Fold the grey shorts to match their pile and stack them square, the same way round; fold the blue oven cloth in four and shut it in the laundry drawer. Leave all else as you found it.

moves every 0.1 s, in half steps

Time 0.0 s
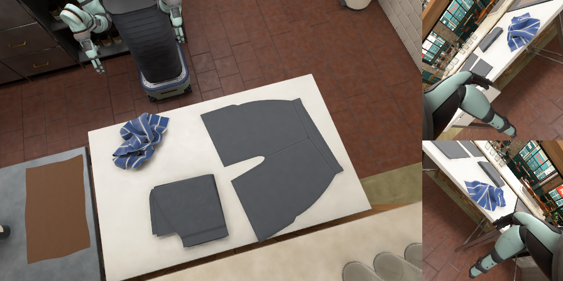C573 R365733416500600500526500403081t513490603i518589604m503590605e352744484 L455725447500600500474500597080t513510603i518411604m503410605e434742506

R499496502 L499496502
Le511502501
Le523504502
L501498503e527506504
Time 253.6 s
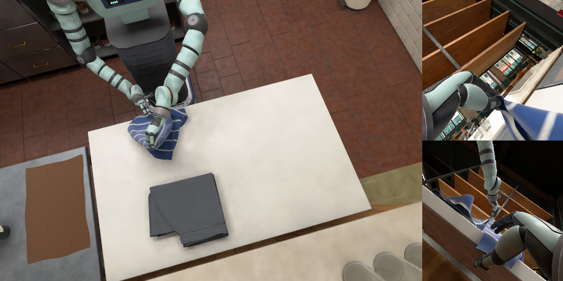C573 R414775366551522417511402481063t513502605i518578605m503576605e335750439 L436718311483567428516574566000t513463604i518458605m503463604e480685420

R497492512t500501500i500498500m501500500
R497490510t500507500i500495500m500497499
R498488508t500502500i500498500m500496500
R498488508m500499500
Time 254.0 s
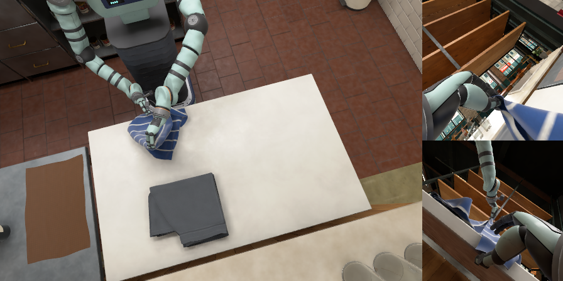C573 R414773368551522417512402481055t513506605i517574605m503573605e333750441 L436718311483567428516574566000t513463604i518458605m503463604e480685420

R498488508t501512499i500491500m500495500
R498488508t500503500i500496500m500496500
R498488508t500503500i500496500m500495500
R497488510t500503500i500498500m500498500
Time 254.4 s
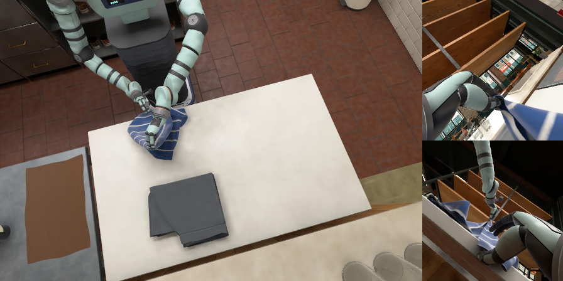C573 R413771369551522417512402481045t513511605i517569606m503569605e331750442 L436718311483567428516574566000t513463604i518458605m503463604e480685420

R497488510t500512498i500492499m500497499
R497490510t500503500i500497500m500496500
R497490510t500503500i500495500m500495500
R498490508t500502500i500496500
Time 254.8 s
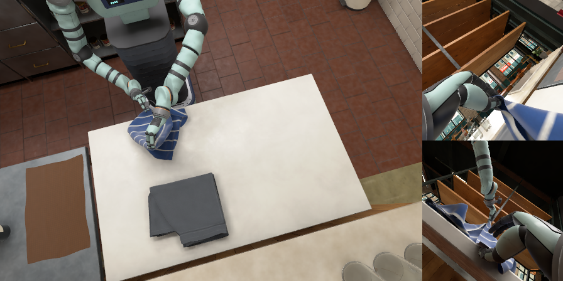C573 R413769371551522417512402481035t513517604i517564605m504565605e329750443 L436718311483567428516574566000t513463604i518458605m503463604e480685420

Rt500503500i500495500m500496500
Ri500496500m500496500
Rt500506499i500495499m500498500
Rt501517496i500488497m500495499
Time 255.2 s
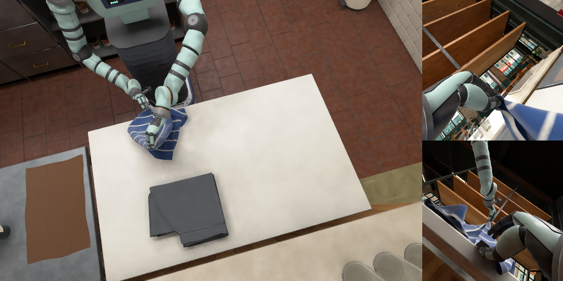C573 R413769371551522417511402481026t513520604i517558605m504560605e329750443 L436718311483567428516574566000t513463604i518458605m503463604e480685420

Rt500502500i500498500m500496500
R499498502t500502500i500499500m500498500
R499500502t499494502i500503502m500500501
hold
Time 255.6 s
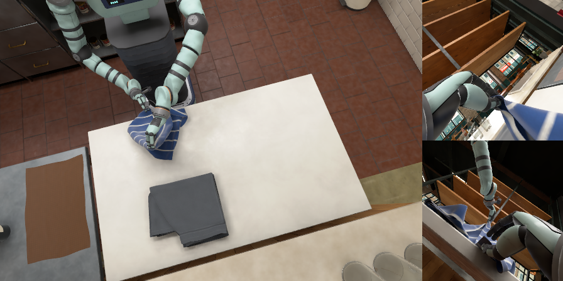C573 R413769371551522417511402481017t513526603i517554604m504557605e329750443 L436718311483567428516574566000t513463604i518458605m503463604e480685420

R499500504t500506498i500495499m500497499
Rt500501501i500498500m500498500
R501500504t500503501i500495500m500495500
hold
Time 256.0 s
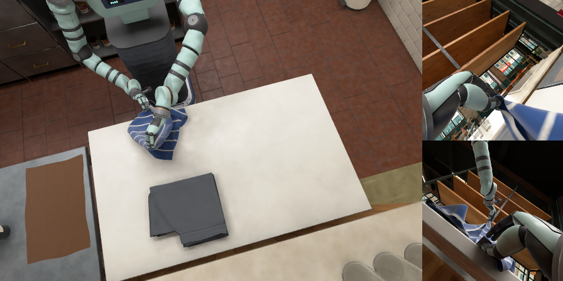C573 R413770372551522417511402481014t513527604i517552605m504555605e329750443 L436718311483567428516574566000t513463604i518458605m503463604e480685420

R499500502t500504500i500495500m500495500
R499500502t500505500i500495500m500495500
Rt500505500i500495500m500495500
Rt500505500i500495500m500495500
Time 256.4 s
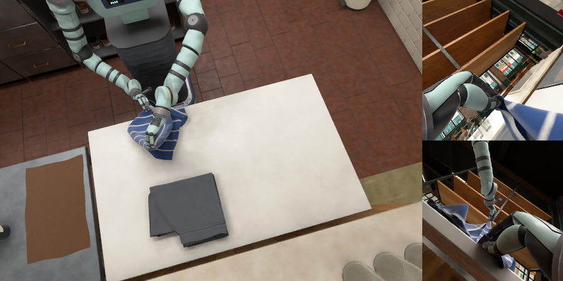C573 R413770372551522417511402481003t513531605i517546606m504549605e329750443 L436718311483567428516574566000t513463604i518458605m503463604e480685420

Rt500505500i500494500m500495500
Rt500506500i500494499m500495500
Rt500507499i500493498m500495500
Ri500496499m500495500
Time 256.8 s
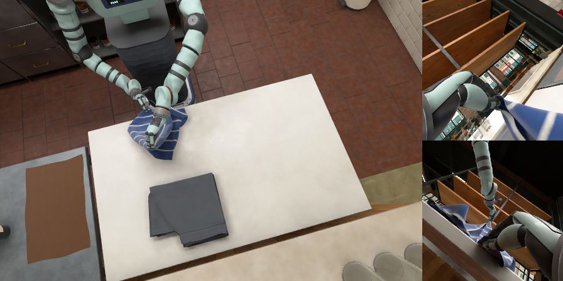C573 R413770372551522417511402481000t512533606i518544606m504544606e329750443 L436718311483567428516574566000t513463604i518458605m503463604e480685420

Rt500504499m500494500
Rt501517494i498489495m500496497
Rt503530487i497481491m501492494
Rt505540479i497475486m501489492
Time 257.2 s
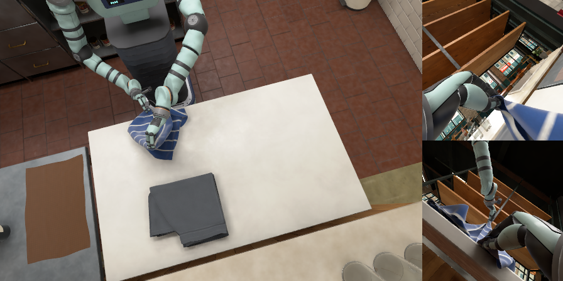C573 R413770372551522417511402481000t512533606i517543606m503542606e329750443 L436718311483567428516574566000t513463604i518458605m503463604e480685420

hold
Rt505537480
hold
hold
R498480499504494501500 L505490505
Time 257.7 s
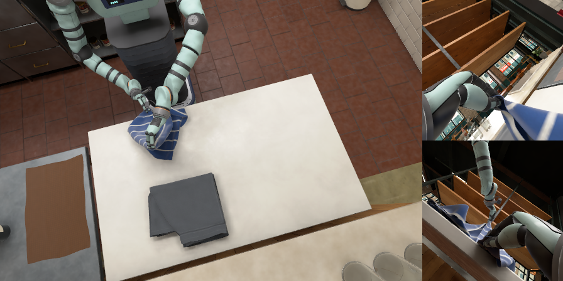C573 R413770372551522417511402481000t512536605i518543606m504543606e329750443 L436718311483567428516574566000t513463604i518458605m503463604e480685420

R499464498509488505500 L511486507498500501500
R499456498511486505500 L512482509
R499452496511484505500 L514482510
R499446496511484505500 L516480509498502499500
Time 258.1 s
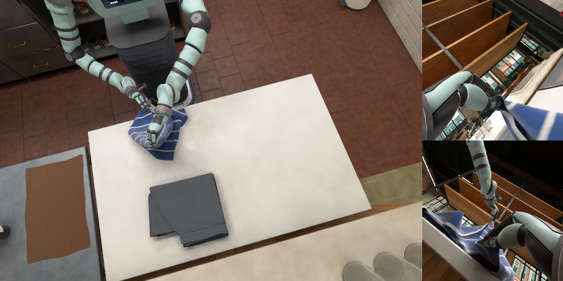C573 R412762371558530425517405475000t512536605i518543606m504543606e320747441 L438715312483566427515575565000t513463604i518458605m503463604e483684421

R497444495514484504500 L518478511498502501500
R497442495515484504500 L522476512496500501500
R499438496515486506500 L522474512e521486508
R500436494515488506500 L524472513498502501500e521480508
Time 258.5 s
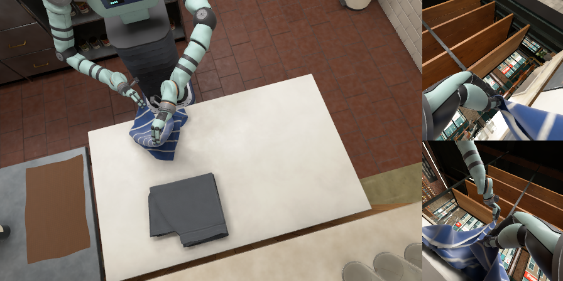C573 R412750370565541436524409466000t512536605i518543606m504543606e313744439 L443710313482565426515576563000t513464604i518458605m503463604e488681423

R501432496515492504500 L527468516498502501500e526484511
R503426497516496502500 L531466517e529486514
R503424495518498501500 L533464517496502501500e531486517
R502426494521498498500 L537460518e532482519
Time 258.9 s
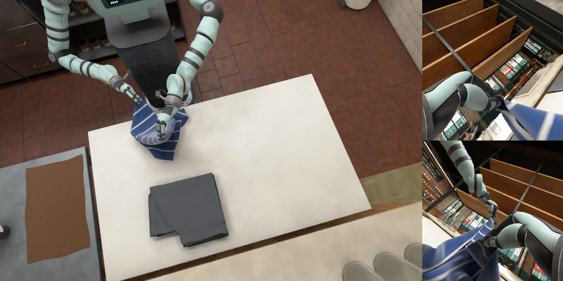C573 R413735368566550444528414456000t512536605i518543606m504544606e309738430 L449704316481563425515578561000t513464604i518458605m503463604e495677427

R502426494524500496500 L538458519498502501500
R501422496527502493500 L541454524496502501500
R501420496530502489500 L545452527496502501500
R501420496531504486500 L547450525498504501500
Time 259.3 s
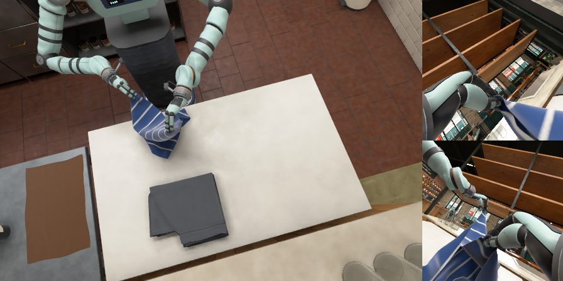C573 R413719367569556455523423440000t512537605i518543606m504544606e306727417 L458694321480561423515579559000t513464604i518458605m503463604e504673433

R502420494529504483500e512464456 L547448525498504501500
R502420494529504483500 L547448525496502501500
R501422496529504483500 L545450525496502501500
R501424496528504483500t505535480 L543448524498504501500
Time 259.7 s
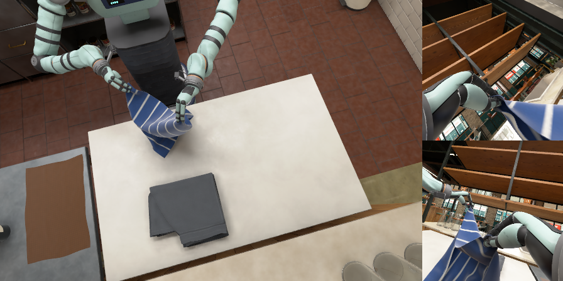C573 R414702366575556465512437423000t513537605i518543606m504544606e309720409 L469684325478559422516581557000t513464604i518458605m503463604e511669440

R501424496525504484500e522466465 L539450523498504501500
R501426496525506486500e524464465 L537452523
R502428494525506486500e528466466 L535454522498502501500
R502430494523508485500e529466469 L532454521496504501500
